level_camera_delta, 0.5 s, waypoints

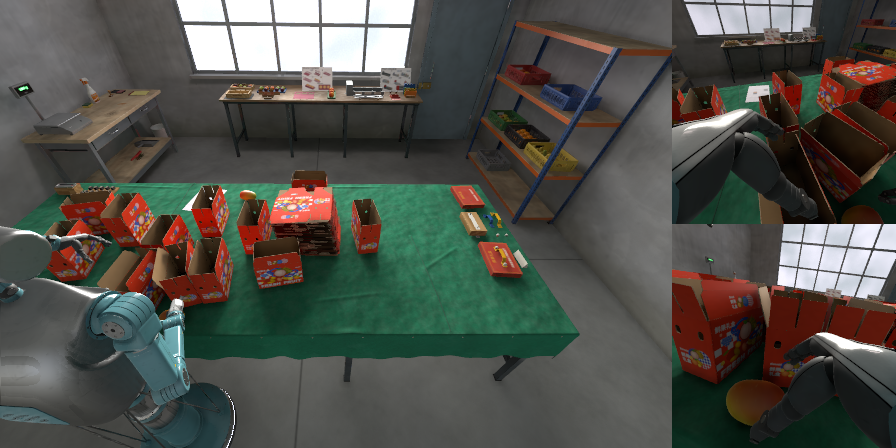R -753 1185 677, -57 81 17, 5 -16 99, 96, tips 15 -12 123, 21 104 125, 4 106 125. L -1029 922 815, 61 78 -10, 2 -14 -99, 96, tips 15 12 123, 21 -106 124, 4 -106 125. Base. Camera 1322, 1 67 74, 100 -1 0

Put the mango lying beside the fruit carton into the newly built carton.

R456599522501499500500t500500500i500502499m500500500 L500500500t500501500i500500500m500501500 B500500500
